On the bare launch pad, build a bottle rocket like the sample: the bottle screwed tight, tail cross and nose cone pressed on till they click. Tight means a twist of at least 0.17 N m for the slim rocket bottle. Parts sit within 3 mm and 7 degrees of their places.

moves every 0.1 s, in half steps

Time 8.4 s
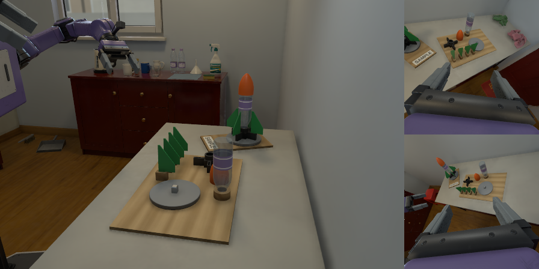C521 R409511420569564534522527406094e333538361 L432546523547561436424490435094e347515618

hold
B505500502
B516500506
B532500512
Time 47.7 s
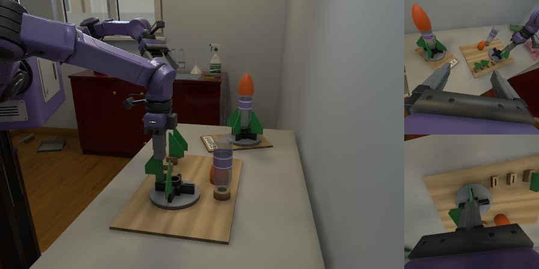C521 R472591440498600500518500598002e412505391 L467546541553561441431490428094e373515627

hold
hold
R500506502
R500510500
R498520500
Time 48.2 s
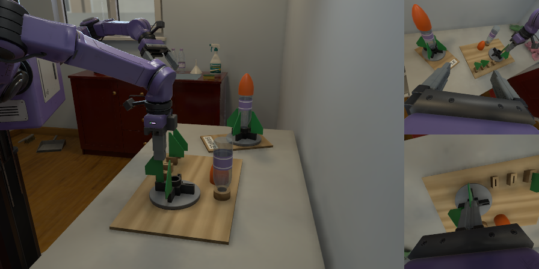C521 R472592440498600500518500598002e412506391 L467546541553561441431490428094e373515627

R498524500
R496526501
R498520500500500500520
hold
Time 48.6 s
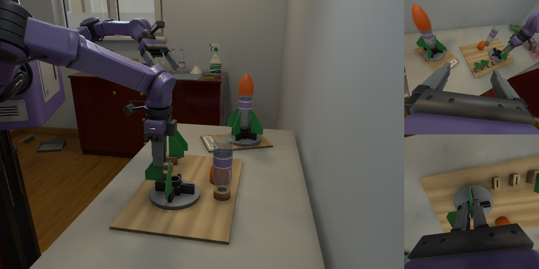C521 R471596440498600500518500598022e413507391 L467546541553561441431490428094e373515627

hold
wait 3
R500492500
R500482500
R500462500
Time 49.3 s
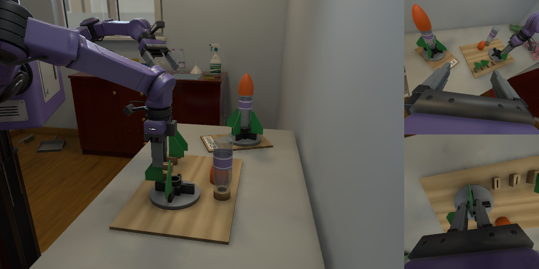C521 R471595440498600500518500598022e413507391 L467546541553561441431490428094e373515627

R500444500e482486494
R501426504e478482494
R500420508500500498500
R503430524499500494500
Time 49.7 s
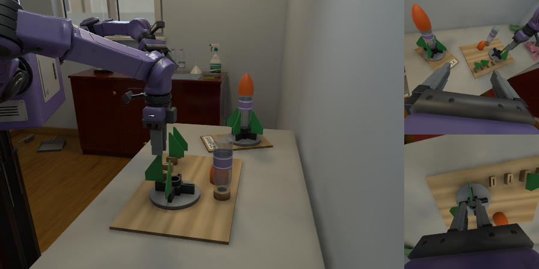C521 R471585440498600500518500598022e410504390 L467546541553561441431490428094e373515627

R505448542498500490500
R506472568496500482500
R511490592495502477503e525462550
R514500614494502471500e535456570
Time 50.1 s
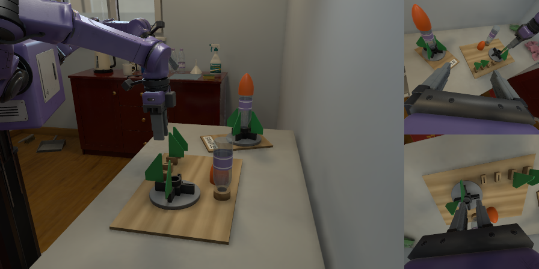C521 R473579449506600499518500598025e411498395 L467546541553561441431490428094e373515627

R515504630495502466500e542452589
R515504640494502464500e541450608
R515504640494502462500e538452621
R513504630495502466500e532460620
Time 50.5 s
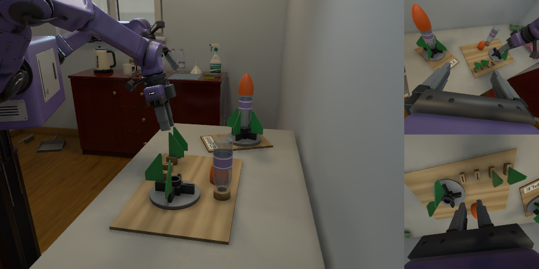C521 R475579469524597494520501598025e418491411 L467546541553561441431490428094e373515627

R512508614496500470500
R509520588499500478500
R507532562501500484500
R504536536500500490500
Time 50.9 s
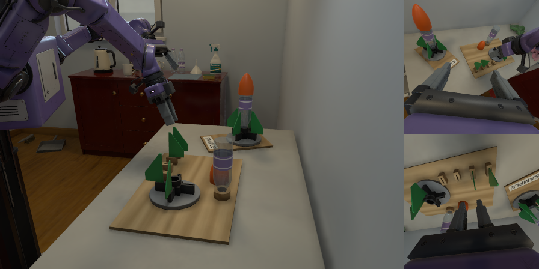C521 R477582485537593492520501598025e421487427 L467546541553561441431490428094e373515627

R502532518
R502520508
hold
R500504500
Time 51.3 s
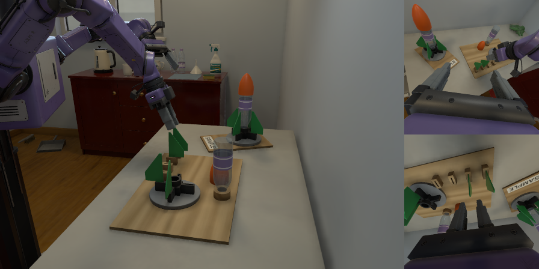C521 R477586487539592492520500598025e423487432 L467546541553561441431490428094e373515627

hold
hold
hold
R500506500
R500516500
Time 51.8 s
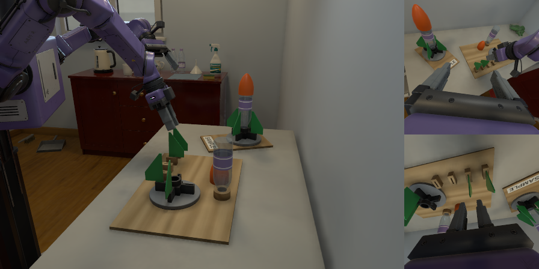C521 R477586487539592492520500598025e423487432 L467546541553561441431490428094e373515627

R500534500500498500500e515516505
R500548500e521520510
R500556500e523524513
R500554500e520520516
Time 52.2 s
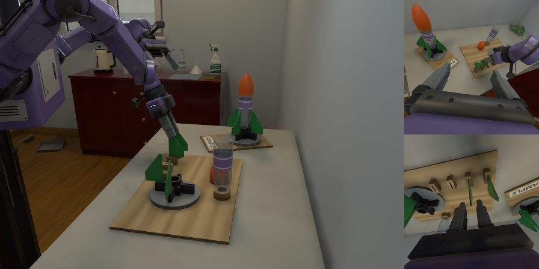C521 R477594487539592492519500598025e426490433 L467546541553561441431490428094e373515627

R500544500e515518515
R500532502e513514512
R500520500
hold
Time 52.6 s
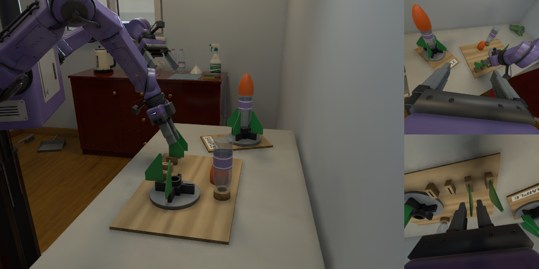C521 R477599487539592492519500598025e428492435 L467546541553561441431490428094e373515627

hold
R500500500502500498475
hold
hold
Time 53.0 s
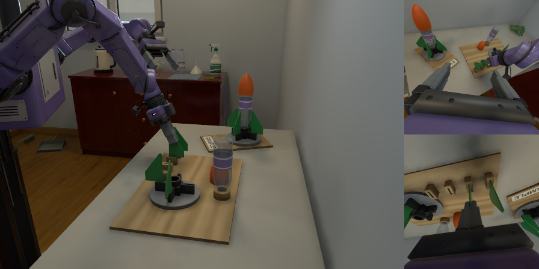C521 R477599487540591493519500598002e428492435 L467546541553561441431490428094e373515627

hold
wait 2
R500492500
R500482500
R500464500
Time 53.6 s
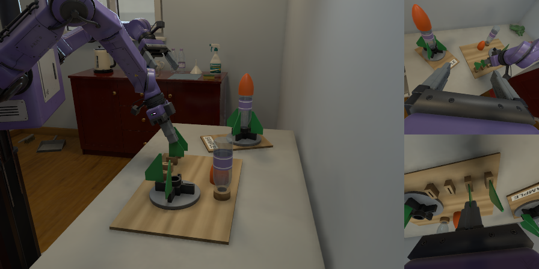C521 R477598487540591493519500598002e428492435 L467546541553561441431490428094e373515627

R500446500
R500434498500496502500e475478469
R501428494498492502500e475480458
R501438485497482507500
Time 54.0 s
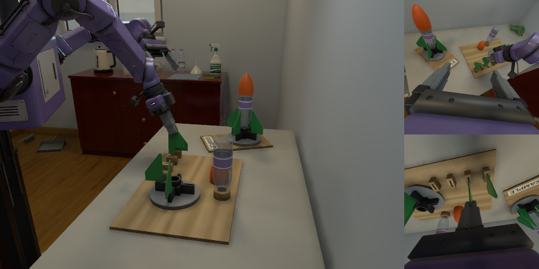C521 R477589487540592493517500598002e424489431 L467546541553561441431490428094e373515627

R504456472498470509500
R508474461498454511500
R510488449499440513500
R510494443499432513500e491558383
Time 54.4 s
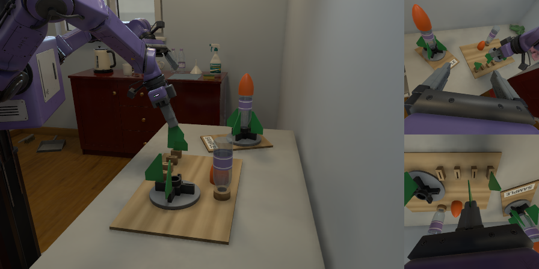C521 R478583482536593500497501600002e422491418 L467546541553561441431490428094e373515627

R509498439499426513500e487570382
R511498436500422510500e482576387
R511498436501420506500e474578397
R511496436505420503500
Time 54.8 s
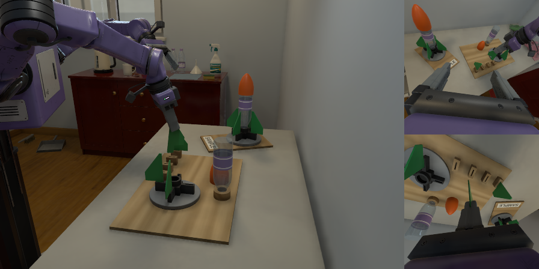C521 R480583472527595513457500590002e420502400 L467546541553561441431490428094e373515627

R511496436506422501500
R511496436508422498500
R511496436509422496500
R511496436510422492500
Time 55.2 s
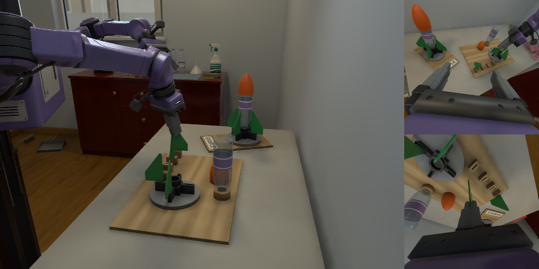C521 R481582462518595527423496564002e414513388 L467546541553561441431490428094e373515627

R511496438512424489500
R509500445512432489500
R508506453510442490500
R507522466509458492500
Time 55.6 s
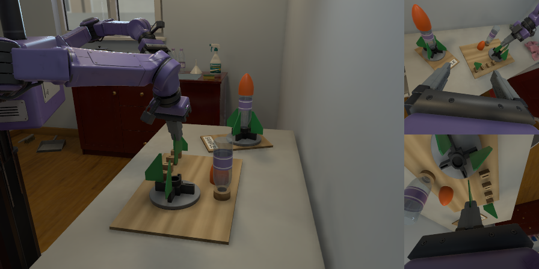C521 R483582453511592539405498530002e410521383 L467546541553561441431490428094e373515627

R505536476505472495500
R501538487503484497500
R501534494
R500520498
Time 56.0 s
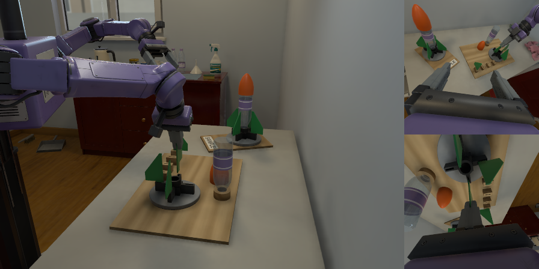C521 R484587450507590542402500518002e410524382 L467546541553561441431490428094e373515627

hold
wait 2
R498500502
R498502502
R498504502
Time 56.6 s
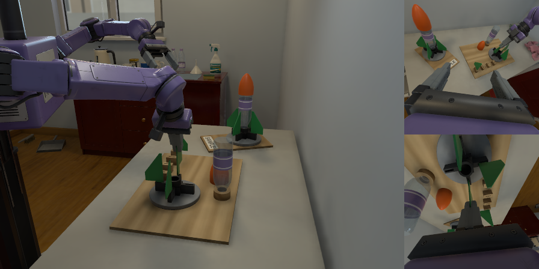C521 R484589450507590542402500518002e410524382 L467546541553561441431490428094e373515627

R500506502
R500508500
R500510500
R500512500
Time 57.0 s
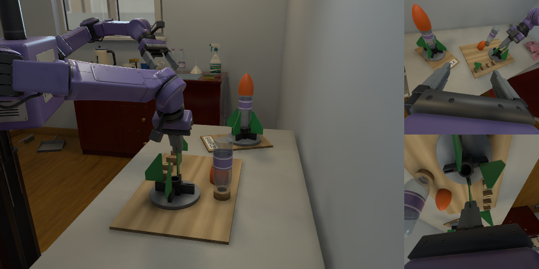C521 R484590451507590542402500518002e411524382 L467546541553561441431490428094e373515627

R500512500
hold
hold
hold
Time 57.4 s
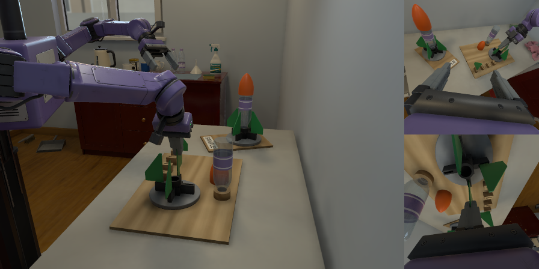C521 R484591451507590542402500518002e411524382 L467546541553561441431490428094e373515627

hold
R500504500
R500510500
R500520500
R500526502
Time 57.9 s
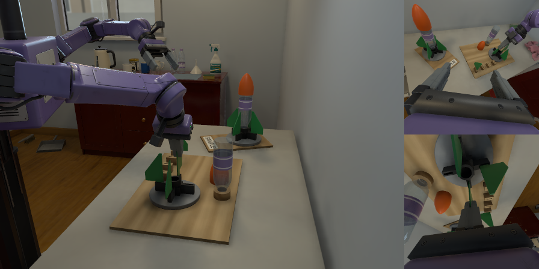C521 R484593451507590542402500518002e411525382 L467546541553561441431490428094e373515627

R500524502
R500520502500500500520
hold
hold
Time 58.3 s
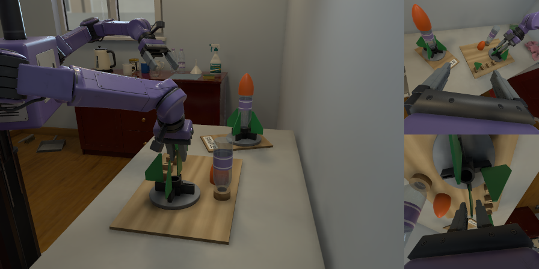C521 R484596451507590542402499518022e412525383 L467546541553561441431490428094e373515627

hold
hold
hold
hold
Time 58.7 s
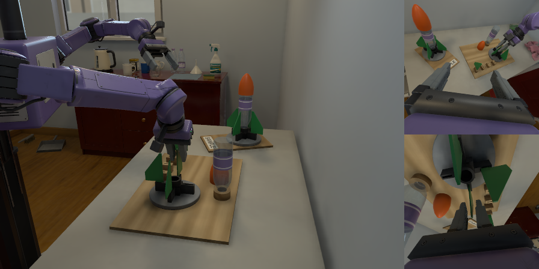C521 R484596451507590542402500518022e412525383 L467546541553561441431490428094e373515627

R500492500e495506495
R498480500
R498462500
R500442500
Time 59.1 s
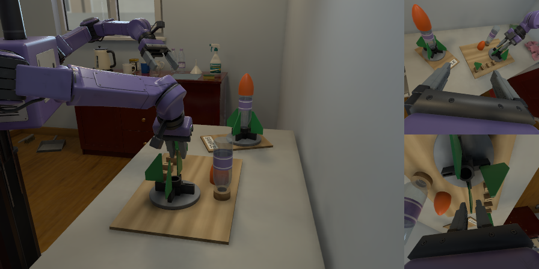C521 R484593451507590542402500518022e411526382 L467546541553561441431490428094e373515627

R500426502500498498500
R499420506499496496500
R497432517494488491500
R496450529489478486500
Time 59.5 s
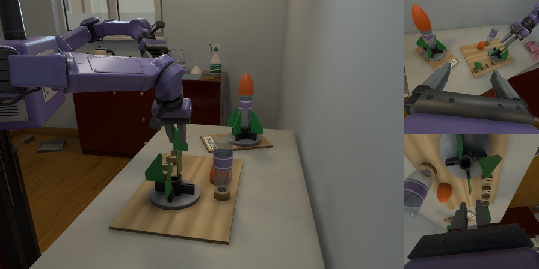C521 R483581452509591541401503515022e410523382 L467546541553561441431490428094e373515627

R495472546483466477500
R496488556477456470500
R496498566473450467500
R494500569471446467500
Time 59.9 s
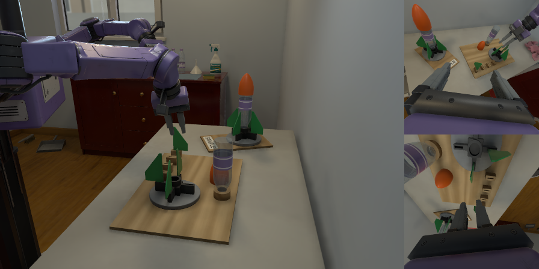C521 R483579461514594532402518490022e413519385 L467546541553561441431490428094e373515627

R495502573469444468500e540472543
R495502573469444470503
R495504573467444472500
R495502571466444473500
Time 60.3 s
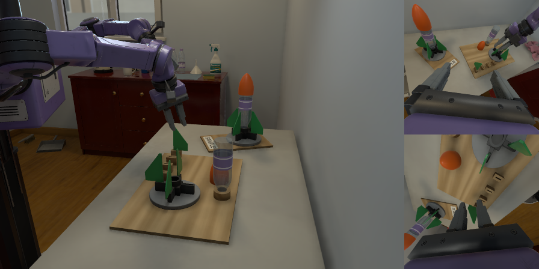C521 R482580472521595521414529458025e420514393 L467546541553561441431490428094e373515627

R493502571464444475500
R493500571464444477500
R493500571463444479500e541474577
R495500571461444480500
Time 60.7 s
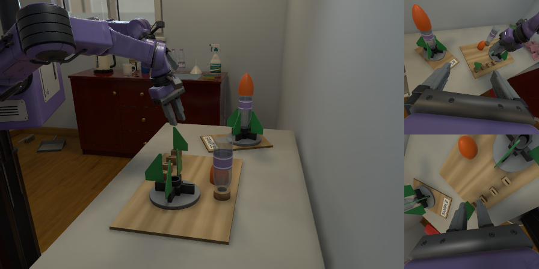C521 R481580483528595509436526428025e426508404 L467546541553561441431490428094e373515627

R495502571459444482500
R495500573460444484500
R494502569460446486500
R493504565463450488500
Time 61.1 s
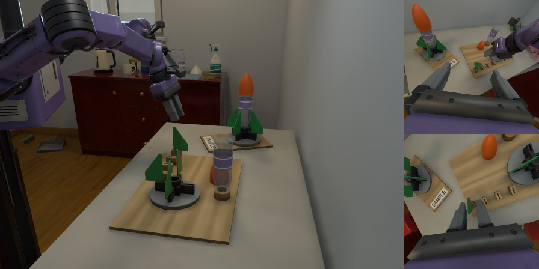C521 R480580494536593498463512408025e432505419 L467546541553561441431490428094e373515627

R495516552467458491500
R496528540476470493500e518508557
R499534523485482497500e516516535
R500532510
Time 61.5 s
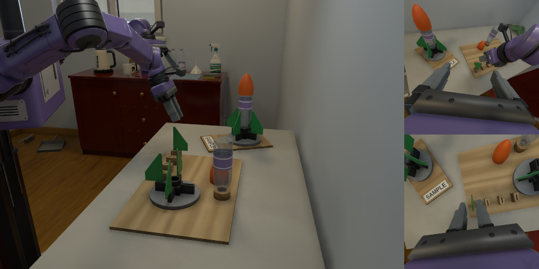C521 R480584501540591492479500402025e435505429 L467546541553561441431490428094e373515627

R500522502
hold
R498504500
hold
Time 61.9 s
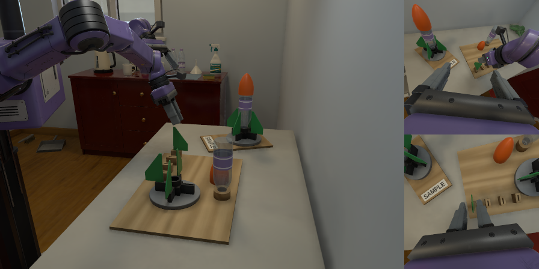C521 R480586501540591491479500402025e436506430 L467546541553561441431490428094e373515627

hold
hold
R500506500500498500500
R500516500
R498534500
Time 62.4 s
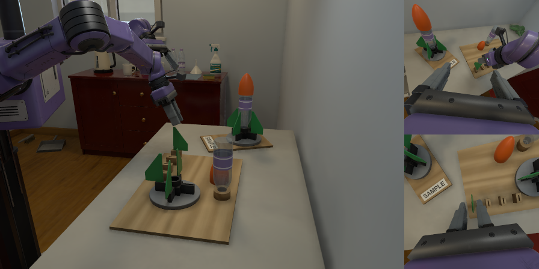C521 R480587501540591492480500402025e436506430 L467546541553561441431490428094e373515627

R498548500500498500500
R498556500
R500554500e513528505
R500544500
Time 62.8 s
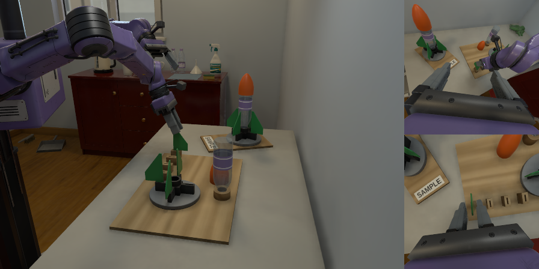C521 R480596501540591492481500402025e438509432 L467546541553561441431490428094e373515627

R500534500
hold
R500510500
hold
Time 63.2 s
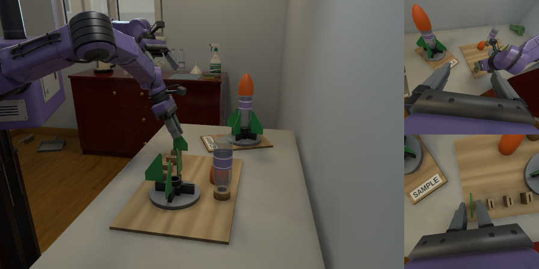C521 R480599501540591492481500402025e439512432 L467546541553561441431490428094e373515627

R500500500500500500475
hold
hold
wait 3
R500492500
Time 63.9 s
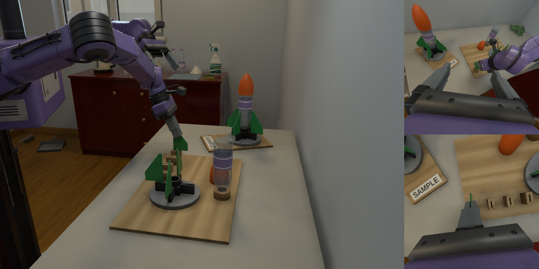C521 R480599501540591492481500402002e439512432 L467546541553561441431490428094e373515627

R500482500
R500464500
R500446498
R503432495e484472481
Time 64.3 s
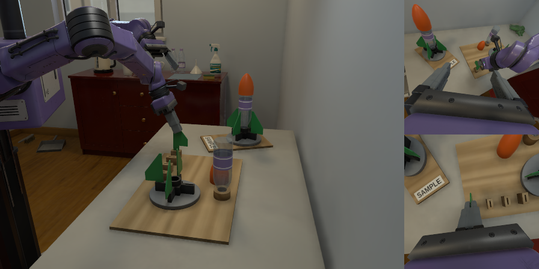C521 R480593501540591492481500402002e438509432 L467546541553561441431490428094e373515627

R506426489e482472473
R517438472e484482465
R527454453500500498500e486490454
R545474431e487504439
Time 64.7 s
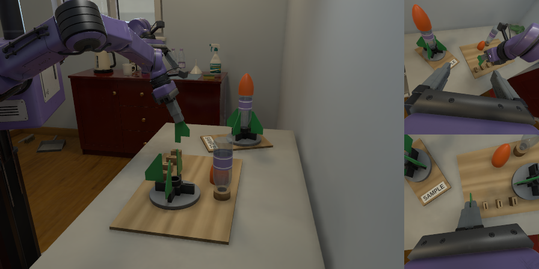C521 R482584497540591492481500402002e435506427 L467546541553561441431490428094e373515627

R557486410e485514428
R563494393e481522418
R564496380e475526413
R554496372500498498500e468526409
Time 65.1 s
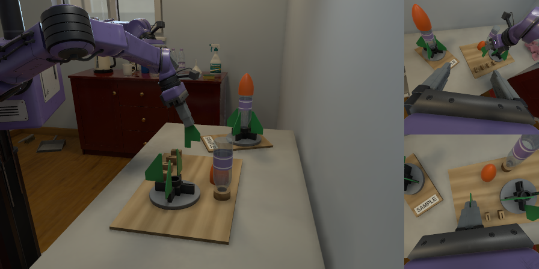C521 R492583480541591492481500402002e432509415 L467546541553561441431490428094e373515627

R543494366e460528406
R526494364e451528402
R511494361e440532400
R497494364e432534402
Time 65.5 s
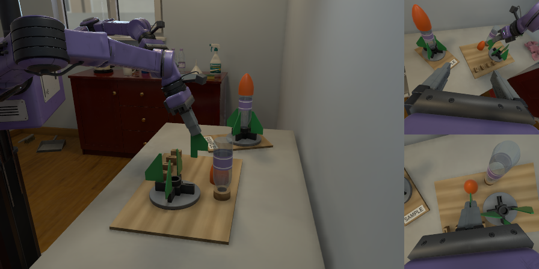C521 R497582459542591493482501402002e425513399 L467546541553561441431490428094e373515627

R488498368498500498500e427540407
R485502383
R485508401
R489522429
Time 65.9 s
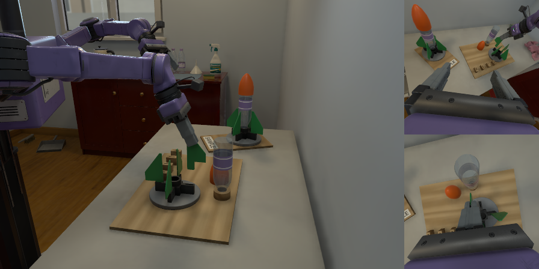C521 R494582440542590493482500402002e414519386 L467546541553561441431490428094e373515627

R492536453
R495540475
R497534488
R499522496
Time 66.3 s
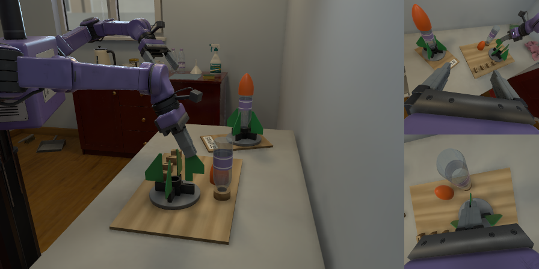C521 R494588436542590492482500402002e411523382 L467546541553561441431490428094e373515627

hold
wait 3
R500500502
R500502502
R500504502
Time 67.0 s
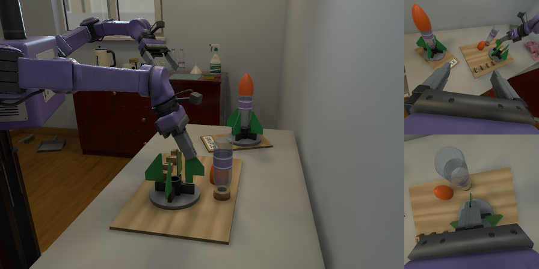C521 R494589436542590492482500402002e411523383 L467546541553561441431490428094e373515627

R500506502
R500508500
R500510500
R500512500
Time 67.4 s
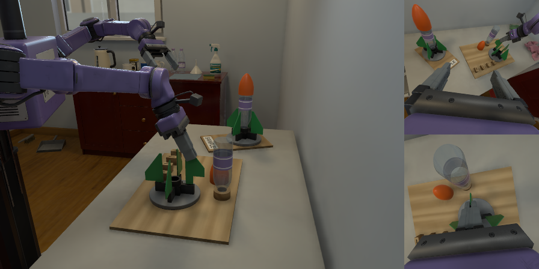C521 R494590436542590492482500402002e412523383 L467546541553561441431490428094e373515627

R500512500
hold
hold
hold
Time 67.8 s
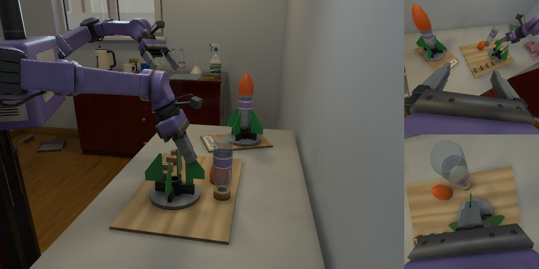C521 R494591436542590492482500402002e412524383 L467546541553561441431490428094e373515627

hold
R500504500
R500510500
R500518500
R502526500
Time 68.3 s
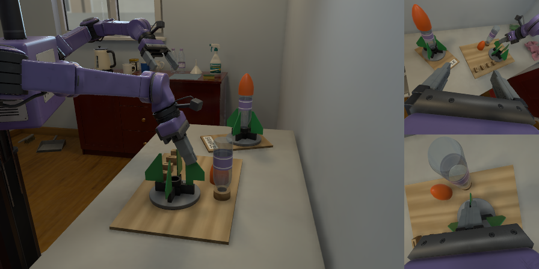C521 R494593436542590492482500402002e412524383 L467546541553561441431490428094e373515627

R502526500
R502522500500500500520
hold
hold
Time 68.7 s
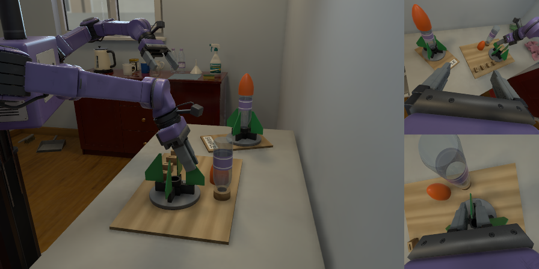C521 R494596436542590492482500402022e413524384 L467546541553561441431490428094e373515627

hold
hold
hold
hold
R500492500
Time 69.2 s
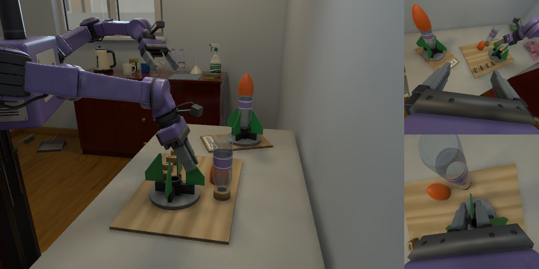C521 R494596436542590492482500402022e413524384 L467546541553561441431490428094e373515627

R500484500
R500466500
R500448500
R500430500
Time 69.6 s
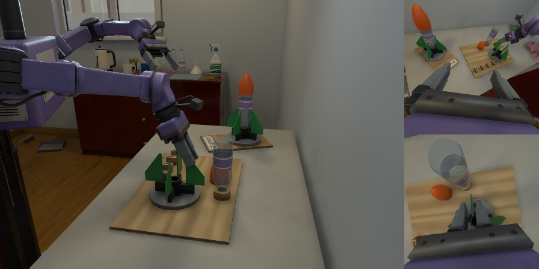C521 R494591436542590492482500402022e412523383 L467546541553561441431490428094e373515627

R502416502500500502506e491486498
R511410502502498508500
R523412501501498514513
R541424501501496524500
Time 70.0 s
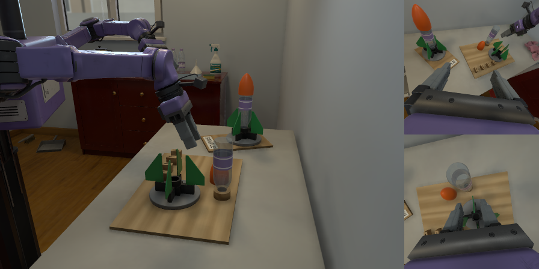C521 R496577436538592493483500401041e412520384 L467546541553561441431490428094e373515627

R556442502503494534513
R566458504505492542500
R571468505507490543510
R567476506507490541500
